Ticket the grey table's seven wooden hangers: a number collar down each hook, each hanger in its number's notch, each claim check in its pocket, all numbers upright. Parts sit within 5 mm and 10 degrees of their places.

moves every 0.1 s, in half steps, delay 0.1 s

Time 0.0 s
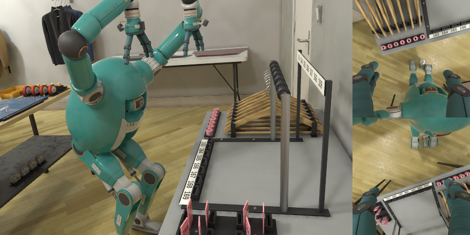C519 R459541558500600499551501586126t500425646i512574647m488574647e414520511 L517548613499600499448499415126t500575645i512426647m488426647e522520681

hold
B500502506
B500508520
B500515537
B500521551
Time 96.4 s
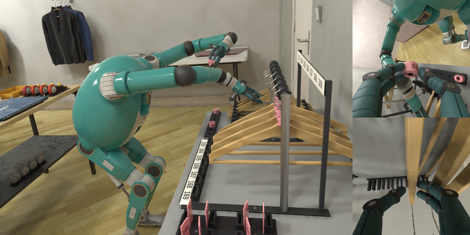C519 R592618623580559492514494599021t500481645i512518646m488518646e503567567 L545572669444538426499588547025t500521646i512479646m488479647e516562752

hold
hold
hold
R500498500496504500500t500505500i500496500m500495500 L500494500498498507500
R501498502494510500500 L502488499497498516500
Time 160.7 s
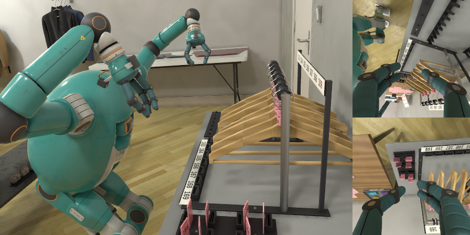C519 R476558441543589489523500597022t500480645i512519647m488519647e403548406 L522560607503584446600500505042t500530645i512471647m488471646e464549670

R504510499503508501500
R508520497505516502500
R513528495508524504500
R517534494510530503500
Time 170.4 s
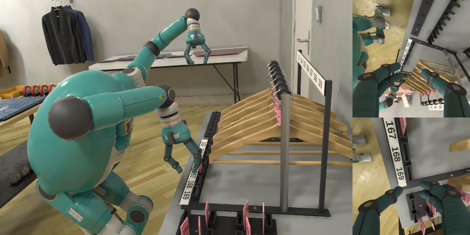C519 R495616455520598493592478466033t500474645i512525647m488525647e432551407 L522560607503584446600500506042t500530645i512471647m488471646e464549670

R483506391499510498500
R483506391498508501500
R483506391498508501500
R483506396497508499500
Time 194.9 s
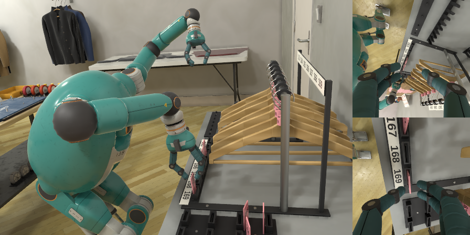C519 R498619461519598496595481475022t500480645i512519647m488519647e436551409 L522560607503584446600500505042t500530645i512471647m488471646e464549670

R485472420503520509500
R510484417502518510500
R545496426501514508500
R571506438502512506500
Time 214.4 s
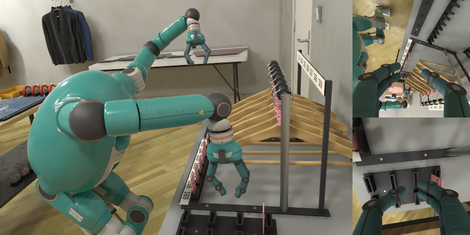C519 R530618428509600498596491473022t500480646i512519647m488519647e453556415 L522560606503584446600500506042t500530645i512471647m488471646e464549670

R571508467
R551506477
R531502486e530500523
R513500495e515494512
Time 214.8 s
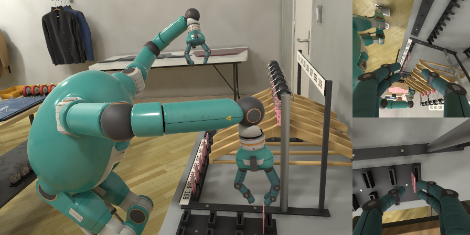C519 R544619422508600499596492473022t500480646i512519647m488519647e464559422 L522560606503584446600500506042t500530645i512471647m488471646e464549670

Re501498502
R501502502
hold
R500506500t500505500i500495500m500495500
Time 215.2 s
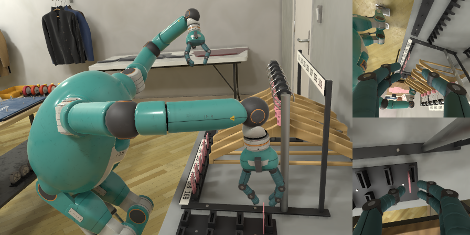C519 R545619422509600498596491473022t500480646i512519647m488519647e464558423 L522560606503584446600500506042t500530645i512471647m488471646e464550670

R499520503
R499532503t500505500i500495500m500495500
R501534502t500505500i500495500m500495500
R501528502t500505500i500495500m500495500
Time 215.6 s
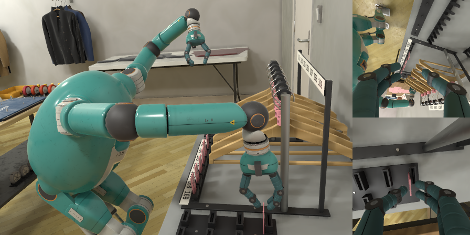C519 R545625422509600498596491473011t500485646i512514647m488514647e464561422 L522560606503584446600500505042t500530645i512471647m488471646e464549670

R500522500t500505500i500495500m500495500
R500514500t500505500i500494500m500494500
Rt500505500i500494500m500494500
R500502500t500505500i500494500m500494500
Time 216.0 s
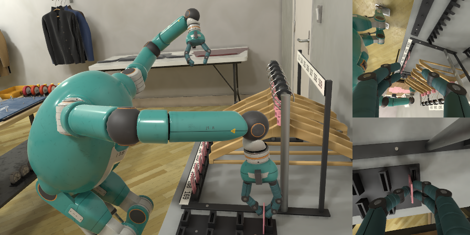C519 R545628422509600498596491473001t500491646i512508647m488508647e464562422 L522560606503584446600500506042t500530645i512471647m488471646e464549670

Rt500504498i500497498m500497498
R500490500t500508496i500495497m500495497
R500468500t500511493i500493495m500493495
R491446503t500510494
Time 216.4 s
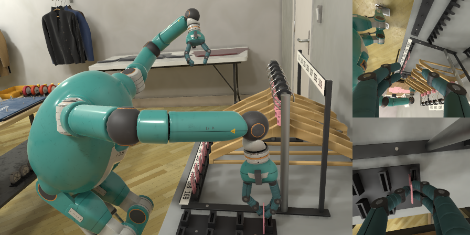C519 R545626422509600498596491473000t500492646i512508647m488508647e464561422 L522560606503584446600500506042t500530645i512471647m488471646e464549670

R473436514t500511495i500491496m500491496
R448450526t500510496i500491497m500491497e454462472
R423476539501498502500e435468462
R408494547e428478461
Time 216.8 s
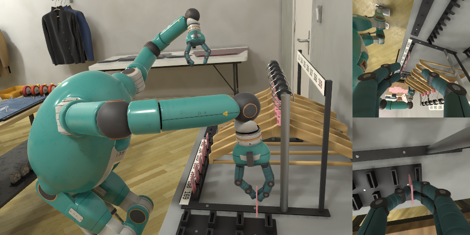C519 R536615426509600498596490474000t500492645i512508646m488508646e454554416 L522560607503584446600500505042t500530645i512471647m488471646e464549670

R405500550
R405500550500498500500
R406500552
R407500555503498501500
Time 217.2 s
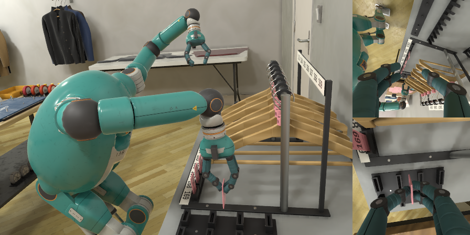C519 R513615438509600497596490475000t500492645i512507647m488507647e438552409 L522560607503584446600500505042t500530645i512471647m488471646e464549670

R411500560503498501500
R426500572
R447498588501498502500e503486503
R475500599500498500500e540484515
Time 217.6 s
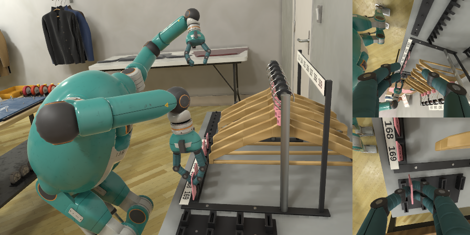C519 R498615451510600497597490476000t500492645i512507647m488507647e433550408 L522560606503584446600500505042t500530645i512471647m488471646e464549670

R498500605e570488527
R515500605502500499500e587490540
R522500605501500497500e590490548
R524500604e591492556
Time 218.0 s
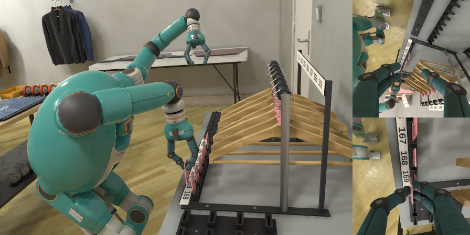C519 R498615476511599497597489477000t500492645i512507647m488507647e450547416 L522560606503584446600500506042t500530645i512471647m488471646e464549670

R526502605501500497500e590494565
R526500605e585492573
R525500604501500497500e576490579
R525500604
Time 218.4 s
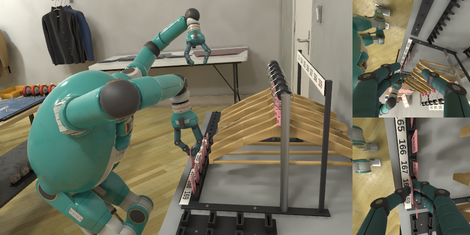C519 R503615497512599497596488477000t500492645i512507647m488507647e469546432 L522560606503584446600500505042t500530645i512471647m488471646e464549670

R525500604499500496500
R524500604
R524500604500498496500e548496595
R524500604e540498596
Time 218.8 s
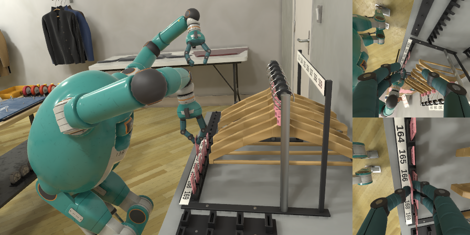C519 R508615520513599496596486477000t500492645i512507647m488507647e482545453 L522560607503584446600500506042t500530645i512471647m488471646e464549670

R525500604501500497500e532498599
R525500604501500497500
R525498604500500496500
R525504597
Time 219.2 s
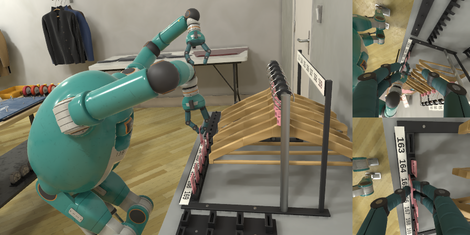C519 R513615543515599496596484477000t500492645i512507647m488507647e488546475 L522560607503584446600500506042t500530645i512471647m488471646e464549670

R527510584500500496500
R527516562
R527520539
R520518518500498500500
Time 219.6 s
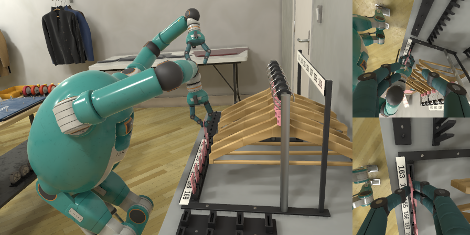C519 R519618560517598496596483477000t500492645i512507647m488507647e490551491 L522560607503584446600500506042t500530645i512471647m488471646e464549670

R508510505
hold
hold
hold
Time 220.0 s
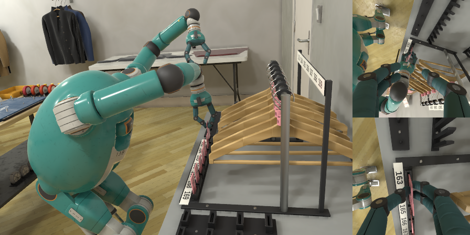C519 R521619561517599496596483478000t500492645i512507647m488507647e490552492 L522560606503584446600500505042t500530645i512471647m488471646e464549670

R502508499
R504516499501500502500
R504522499e501506504
R503526501
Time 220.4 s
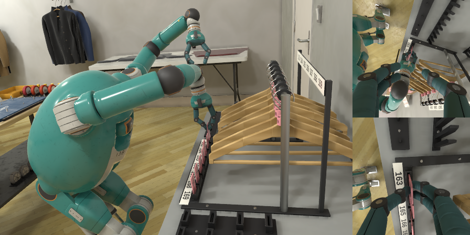C519 R521623561516599496596484478000t500492645i512507647m488507647e490553492 L522560606503584446600500506042t500530645i512471647m488471646e464549670

R501526502499500498500
R502524499
R501514497501500497500
hold
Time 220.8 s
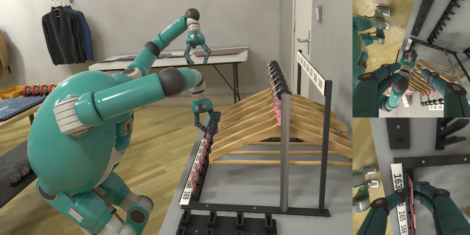C519 R521627561517598496596482478000t500492645i512507647m488507647e491555492 L522560607503584446600500506042t500530645i512471647m488471646e464549670

R500502500
hold
Rt500508496i500494497m500494497
Rt500503499i500498499m500498499
Rt500499500i500501500m500501500
Rt500498500i500502500m500502500
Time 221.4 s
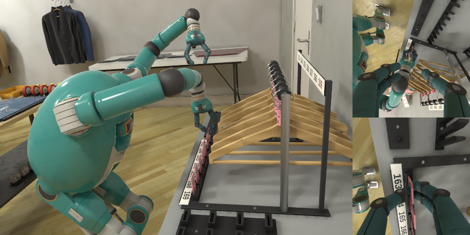C519 R521627561517598497596482478000t500491645i512509647m488509647e491555492 L522560606503584446600500505042t500530645i512471647m488471646e464549670

Rt500496500i500503500m500503500
Rt500496500i500504500m500504500
Rt500488500i500511500m500511500
Rt500483500i500517500m500517500
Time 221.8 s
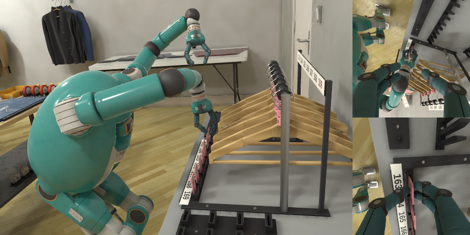C519 R522627561517598497596482478007t500487645i512512647m488512647e491555492 L522560606503584446600500506042t500530645i512471647m488471646e464549670

hold
Rt500491500
hold
hold
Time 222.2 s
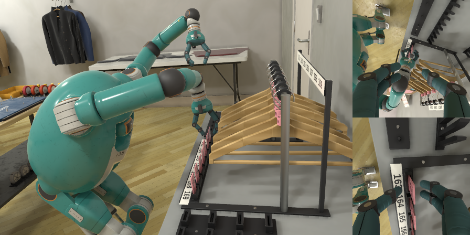C519 R521627561517598497596482478038t500472645i512527647m488527647e491555492 L522560606503584446600500506042t500530645i512471647m488471646e464549670

R500496500
R497478499499500496500
R493456498498500494500
R479438501501500502500
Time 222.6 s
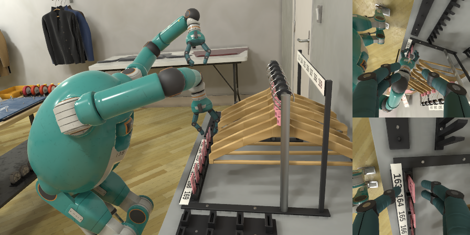C519 R521622561520598496595480478040t500471645i512528647m488528647e490552491 L522560606503584446600500505042t500530645i512471647m488471646e464549670

R464430507502500510500
R455434510504500518500
R451444512506500521500e494476500
R461460510504500518500
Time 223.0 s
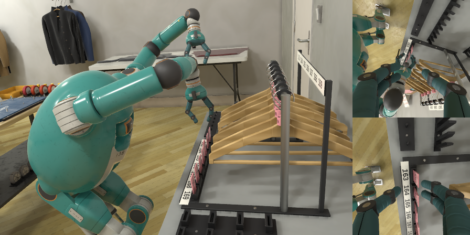C519 R513610562510599498597489478040t500471645i512528647m488528647e488546490 L522560607503584446600500505042t500530645i512471647m488471646e464549670

R473472508503500514500
R486486503
hold
hold
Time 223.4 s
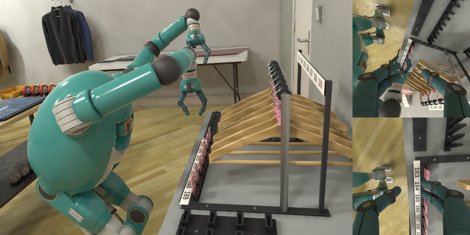C519 R508604563502600500597498478040t500471645i512528647m488528647e488545490 L522560606503584446600500506042t500530645i512471647m488471646e464549670

hold
R499498492497492499500t500505500i500495500m500495500
R498494482494484496500
R497492474490476495500t500505500i500495500m500495500
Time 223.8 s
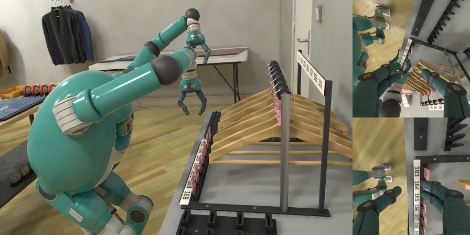C519 R507604561504600497599495486032t500475645i512524647m488524647e488544489 L522560607503584446600500506042t500530645i512471647m488471646e464549670

R496490467487470494500t500503499i500497499m500498499
R495488463486466492500t500506499i500495499m500495499
R494488462486466492500t500501500i500499500m500499500
R494488462486466492500
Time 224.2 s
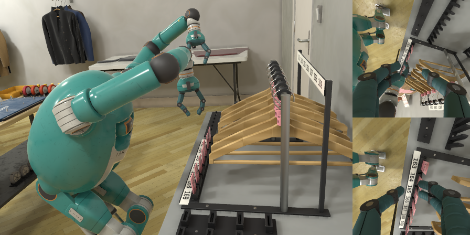C519 R507602554511599490599490509024t500479645i512521646m488521646e487541485 L522560606503584446600500505042t500530645i512471647m488471646e464549670

R496488461486466492500e491478476
R495490463487466494500
R495490463487466494500
R496488461486466492500
